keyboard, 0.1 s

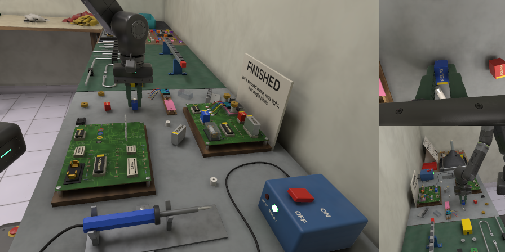R -151 336 695, 0 100 0, -97 0 -24, 18. Base. Camera 361, 3 51 86, 100 -7 0

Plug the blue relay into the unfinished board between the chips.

> a1 r8 s3 x18
